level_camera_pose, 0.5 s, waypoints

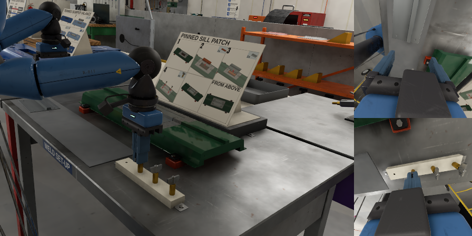R -63 344 698, 0 100 0, 66 0 -75, 3. L -434 272 1165, 0 100 0, 76 0 66, 94. Base. Camera 399, 2 32 95, 100 -7 0
R484586425500600500566500425003 L391568541500600500576500566094 B500500500

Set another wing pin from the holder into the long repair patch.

R484578425500600500566500425000
